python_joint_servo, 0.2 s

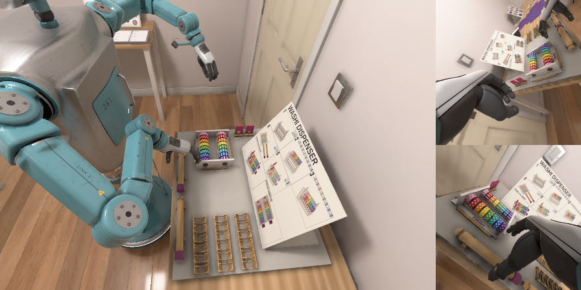R joints 61 34 -95 134 15 -94 91, 346 -81 93, 0 0 -100, 99 11 0, 92, tips 15 -6 125, 24 100 126, 6 103 125. L joints 67 84 -70 125 81 -42 -9, 430 294 215, 17 2 -99, -66 75 -10, 16, tips 16 -31 124, 24 -62 125, 6 -62 125. Torso joints 347. Base. Camera 470 -543 760, 1 63 -78, 100 2 4
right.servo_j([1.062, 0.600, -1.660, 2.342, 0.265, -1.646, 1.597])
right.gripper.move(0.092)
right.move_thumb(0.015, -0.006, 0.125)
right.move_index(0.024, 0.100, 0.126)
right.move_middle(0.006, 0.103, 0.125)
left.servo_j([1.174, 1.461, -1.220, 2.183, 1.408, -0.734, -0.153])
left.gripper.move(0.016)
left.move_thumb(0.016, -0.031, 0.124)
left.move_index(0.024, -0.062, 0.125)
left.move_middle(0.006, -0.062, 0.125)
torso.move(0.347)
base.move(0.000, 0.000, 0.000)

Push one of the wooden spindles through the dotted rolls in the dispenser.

right.servo_j([1.022, 0.654, -1.696, 2.342, 0.196, -1.594, 1.601])
right.gripper.move(0.072)
right.move_thumb(0.015, 0.005, 0.124)
right.move_index(0.024, 0.090, 0.126)
right.move_middle(0.006, 0.092, 0.125)
left.move_thumb(0.015, -0.031, 0.124)
left.move_index(0.024, -0.063, 0.125)
left.move_middle(0.006, -0.062, 0.126)
